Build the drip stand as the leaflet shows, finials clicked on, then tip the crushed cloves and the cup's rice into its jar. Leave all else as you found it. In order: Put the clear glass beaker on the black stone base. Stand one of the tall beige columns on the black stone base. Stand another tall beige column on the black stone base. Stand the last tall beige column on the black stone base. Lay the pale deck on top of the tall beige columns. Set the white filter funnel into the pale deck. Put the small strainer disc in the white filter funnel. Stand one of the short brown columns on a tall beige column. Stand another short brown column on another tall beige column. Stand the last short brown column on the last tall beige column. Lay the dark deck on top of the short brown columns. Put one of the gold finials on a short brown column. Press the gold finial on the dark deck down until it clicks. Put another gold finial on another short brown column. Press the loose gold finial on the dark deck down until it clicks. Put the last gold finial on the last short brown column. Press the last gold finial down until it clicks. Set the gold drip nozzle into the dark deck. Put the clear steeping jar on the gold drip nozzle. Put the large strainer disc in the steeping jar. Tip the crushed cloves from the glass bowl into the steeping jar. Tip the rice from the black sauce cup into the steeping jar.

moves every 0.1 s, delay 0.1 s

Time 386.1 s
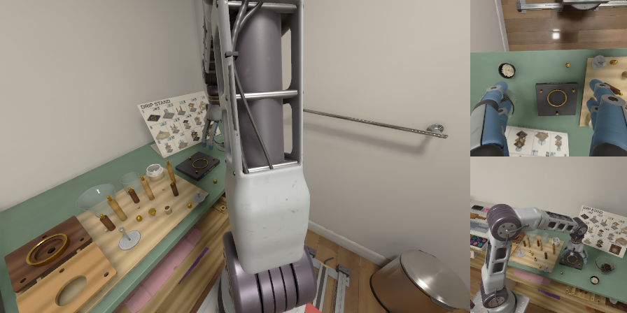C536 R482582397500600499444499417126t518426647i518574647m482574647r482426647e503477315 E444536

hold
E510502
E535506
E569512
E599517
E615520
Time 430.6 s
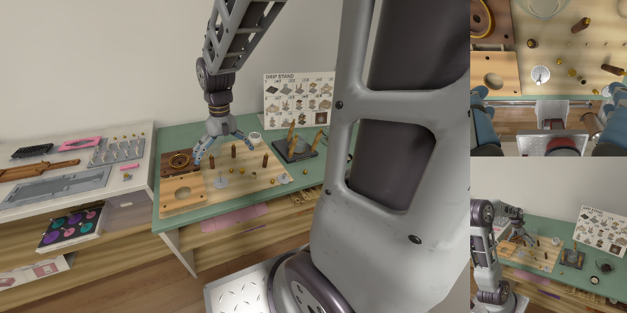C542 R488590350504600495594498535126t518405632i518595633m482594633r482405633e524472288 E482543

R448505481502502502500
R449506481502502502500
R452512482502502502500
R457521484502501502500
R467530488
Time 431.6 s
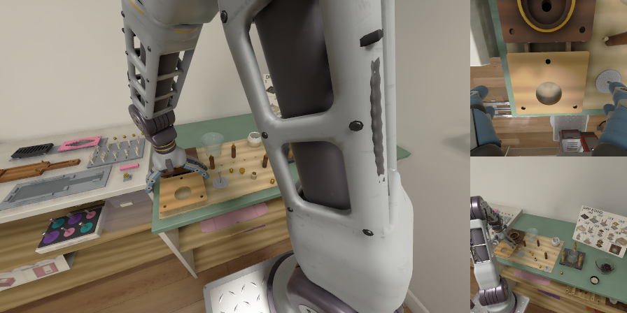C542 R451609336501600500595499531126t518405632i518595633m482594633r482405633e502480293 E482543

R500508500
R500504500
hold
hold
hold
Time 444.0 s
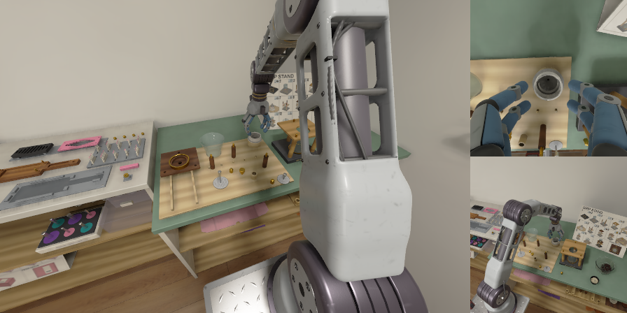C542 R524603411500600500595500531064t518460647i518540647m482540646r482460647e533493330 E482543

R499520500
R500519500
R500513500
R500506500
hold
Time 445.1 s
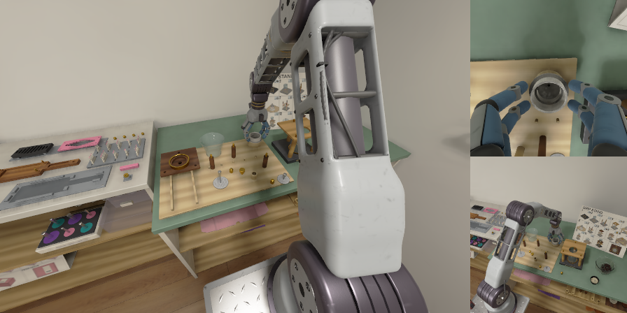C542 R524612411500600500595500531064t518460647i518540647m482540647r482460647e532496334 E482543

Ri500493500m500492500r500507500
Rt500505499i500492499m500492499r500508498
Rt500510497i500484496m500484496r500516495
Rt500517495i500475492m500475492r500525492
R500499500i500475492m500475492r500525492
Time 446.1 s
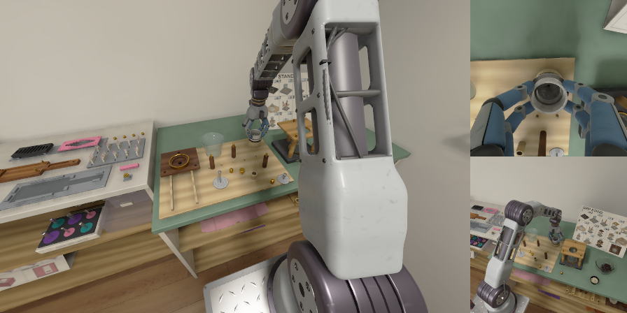C542 R524608411500600500595500531042t519471646i518529646m482530646r482471646e533495331 E482543

R507457498
R516454496
R527455492
R538462489
R546471487499500500500
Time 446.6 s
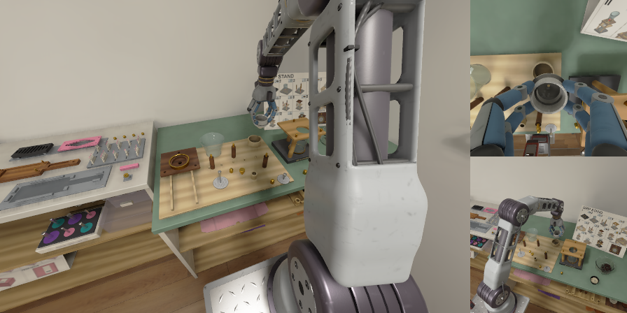C542 R531586409500600500595500531042t519472646i518529646m482530646r482471646e536487322 E482543

R551481486
R553487486
R553490485
R552491485
R546493487
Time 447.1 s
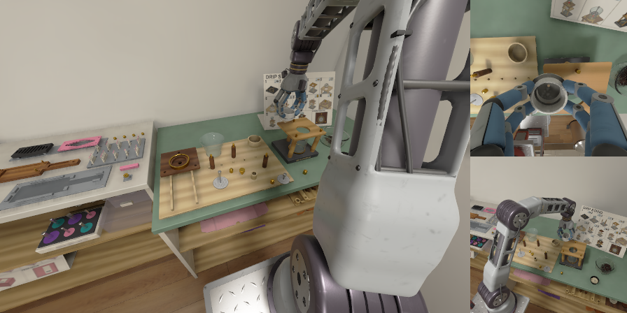C542 R557576402499600499595501531042t519472646i518529646m482530646r482471646e546482314 E482543

R538496490
R524504493
R512512496
R504514499
R501510500
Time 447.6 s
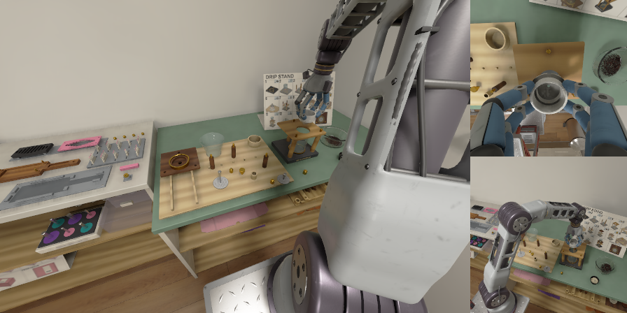C542 R574576397499600499595501531042t519472646i518529646m482530646r482471646e553481311 E482543

R500506500
R500503500
hold
hold
hold
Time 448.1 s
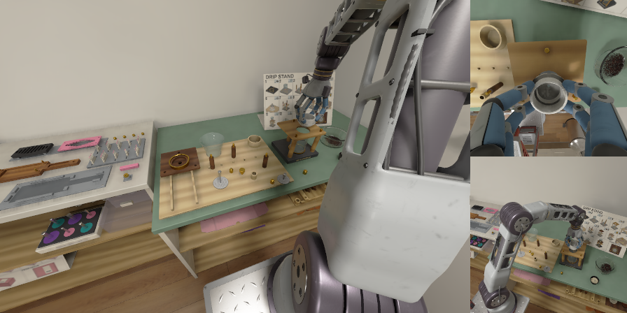C542 R574579397499600499595501531042t519472646i518529646m482530646r482471646e553482312 E482543

R499505501
R499510501501500500500
R499513501
R500512500
R500514500
R500515499
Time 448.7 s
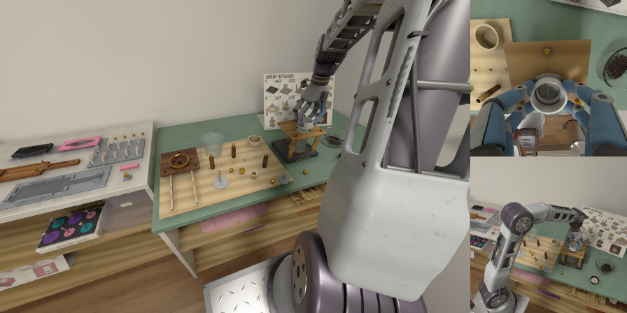C542 R574584397499600500595501531042t519472646i518529646m482530646r482471646e553483314 E482543

R500514500
R500510500
R500505500
hold
hold
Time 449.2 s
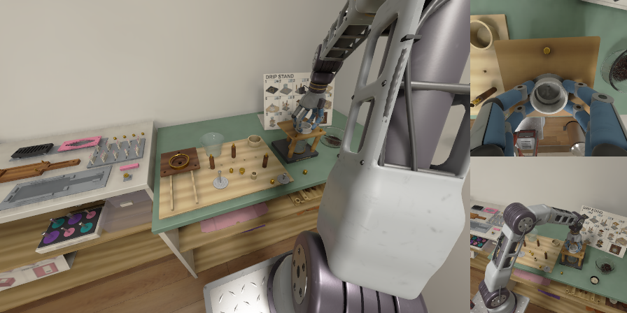C542 R574590397500600500595500531043t519471646i518530646m482530646r482470646e554484316 E482543

Rt500508498i500487497m500487497r500512497
R500500500t500499500i500499500m500499500r500501500
Ri500501500m500501500r500499500
hold
Rt500499500i500501500m500501500r500499500
hold
Rt500495500i500505500m500504500r500495500
R500498500t500491500i500509500m500509500r500491500
R500494500i500509500m500509500r500491500
R500489500i500506500m500506500r500494500
R500487500i500502500m500502500r500498500
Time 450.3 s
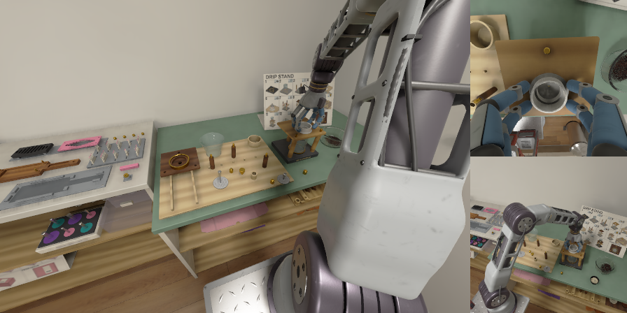C542 R574589397499600500595500531060t519462646i518538647m482538646r482462646e554483315 E482543

R500488500
hold
R500498500
hold
hold
R500494499t500502500i500498500m500497500r500503500
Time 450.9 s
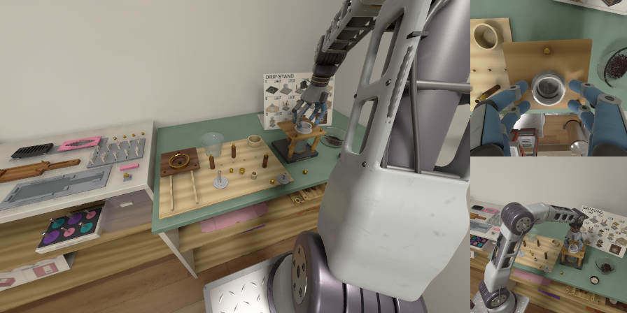C542 R574584397499600500595500531064t519460646i518540647m482540646r482460646e553483314 E482543

R499488497t500506500i500494500m500494500r500506500
R493485486497500499500t500509500i500491500m500491500r500509500
R486489473494500498500t500511500i500489500m500489500r500511500
R480498462492500497500t500511500i500488500m500488500r500512500
R477508456491500497500i500492500m500492500r500508500
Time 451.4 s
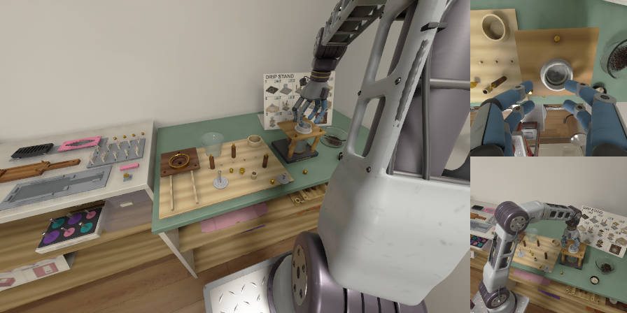C542 R570579389501600495595500531045t519470646i518531647m482531647r482469647e551480309 E482543

R475514453490500497500t500504499i500492498m500493498r500507498
R476514453490501498500t499500500i500499500m500499500r500501500
R476514453490501498500t500503500i500497500m500497500r500503500
R476515453490500497500t500503500i500495500m500496500r500504500
R477519456491500497500t500510498i500485496m500485496r500515496
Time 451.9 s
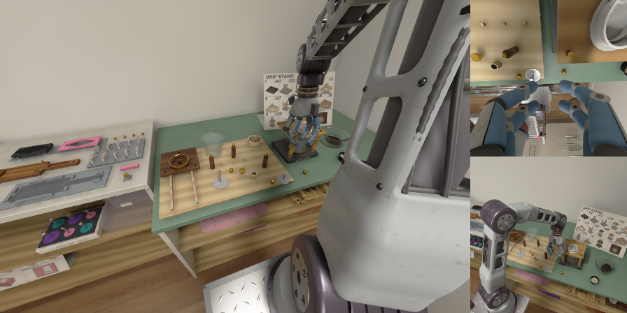C542 R557586364506597478595501530031t518477646i518524646m482523646r482477646e545475299 E482543

R480525461491500498500t500500501i500499500m500499500r500501500
R486529472493500499500t500503499i500496499m500496499r500504499
R491531484t500496501i500507502m500506502r500493502
R496527493498500500500m500504502
R499521497
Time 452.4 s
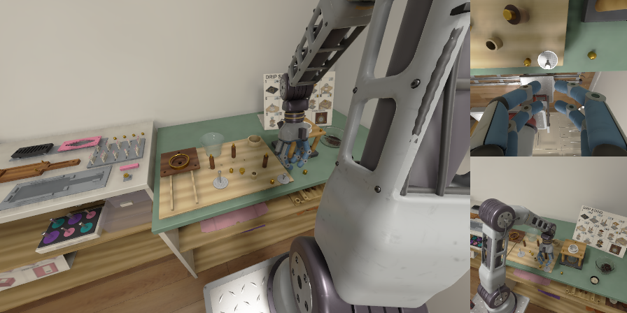C542 R550600348510594467595501531022t519480646i518518645m482518645r482482645e541475300 E482543

R500515500t500499501i500502501r500498501
R500510500m500501500
R500505500
R500502500
R500501500
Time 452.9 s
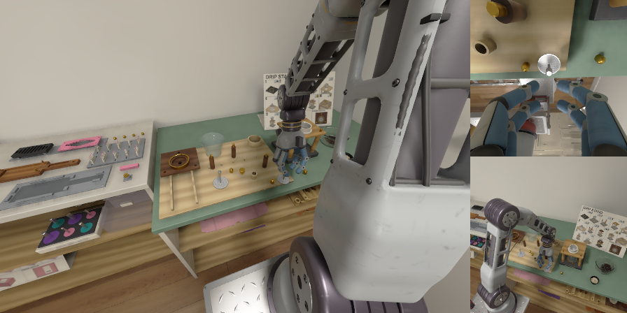C542 R550606348510594466595501530027t519478647i518522647m482521647r482478647e541477305 E482543

hold
hold
R500506501
R501512501501500500500
R501518501
R500518501
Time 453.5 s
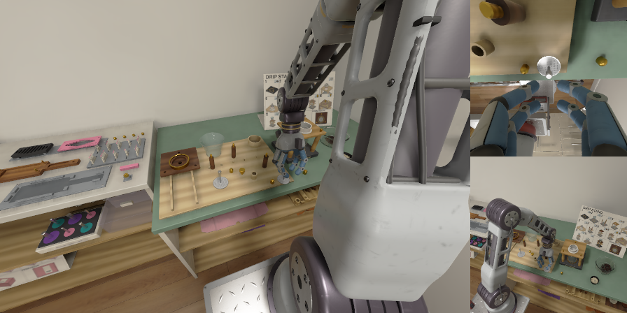C542 R550609348510594467595501530027t519478647i518522647m482521647r482478647e542478307 E482543

R500515501
R500507500
R500503500
hold
hold
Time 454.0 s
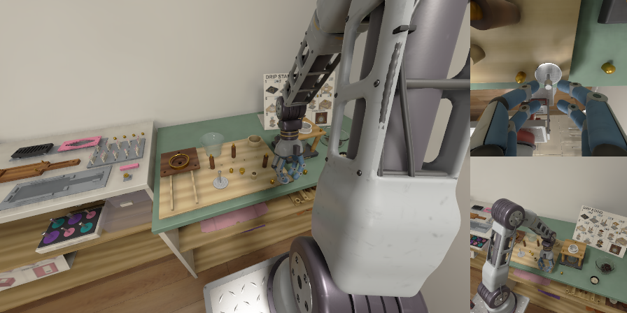C542 R550615348510594467595501530027t519478647i518522647m482521647r482478647e542480312 E482543

hold
R500500500t500504500i500496500m500497500r500504500
R500501500t500508500i500493500m500493500r500507500
Rt500510500i500490500m500490500r500510500
Rt500506500i500495500m500495500r500505500
Rt500504500i500494500m500495500r500505500
Rt500504498i500494498m500495498r500505498
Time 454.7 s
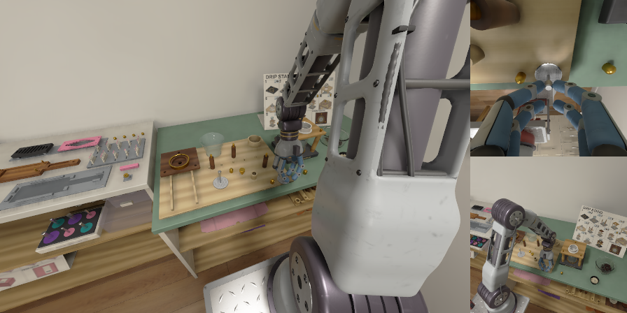C542 R550615348510594467595501530011t519487647i518514647m482514647r482486647e542481312 E482543

Rt500511495i500485493m500486494r500514494
Rt500517492i500477488m500479489r500521489
R500499500t500517492i500476488m500481490r500519490
R500494500r500517491
R500486500t500517492i500476488m500484492r500516492
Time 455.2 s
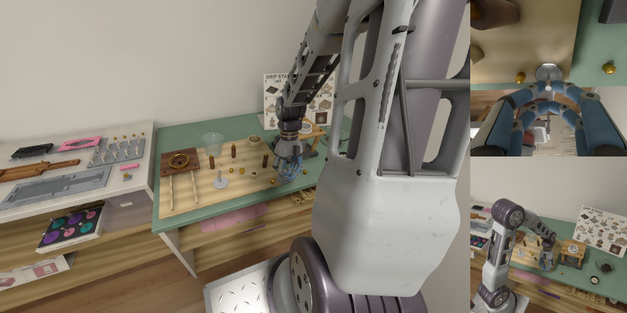C542 R550615348510594467595501530007t519489646i518512646m482505643r482495643e542481312 E482543

R501473502
R503461504
R506453510
R510451516
R514454524
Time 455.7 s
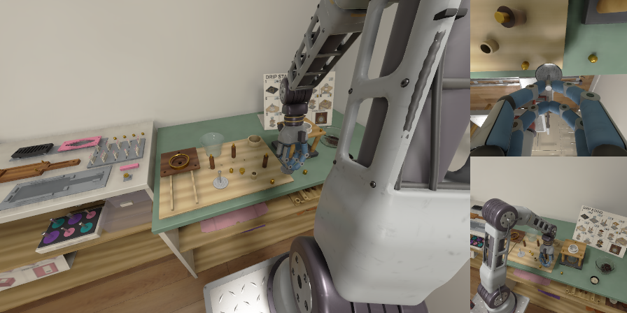C542 R551599351510594468595501531007t519489646i518512646m482505643r482495643e542476302 E482543

R517459531
R521466537
R523470541
R524473543
R524475543
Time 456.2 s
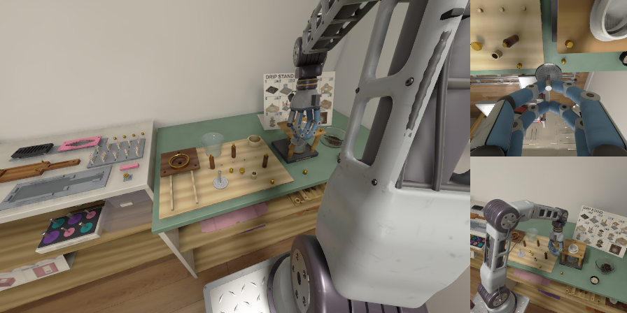C542 R560578367509594467595501531007t519489646i518512646m482505643r482495643e545477304 E482543

R524476542
R524478541
R521487536
R516498529
R509509517
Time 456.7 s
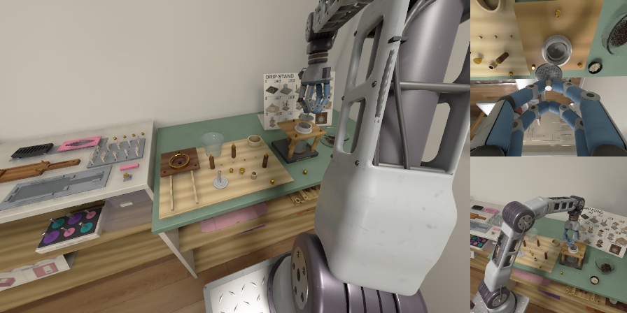C542 R573567389509594467595501531007t519489646i518512646m482505643r482495643e550485319 E482543

R504516507
R501515501
R500511500
R499506500
R500503500501500500500
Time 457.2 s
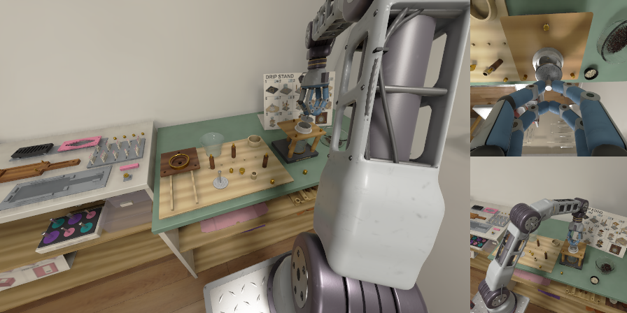C542 R575572393509594467595501531007t519489646i518512646m482505643r482495643e552489324 E482543

R500501500
hold
hold
R499505500
R499511501
